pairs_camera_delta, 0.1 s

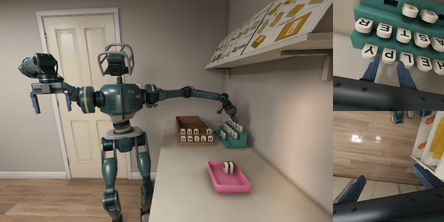R -506 -6 678, 3 98 22, 95 -9 30, 110. L 532 79 1169, 49 86 17, 3 -21 98, 41. Base. Camera 1315, -2 -98 -21

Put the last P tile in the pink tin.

R: position x=+0 y=+0 z=+0 | L: position x=+7 y=+11 z=+3 rotation rx=+0.2 ry=+0.0 rz=-0.1 | base forward=+0 left=+0 turn_left=+0.0
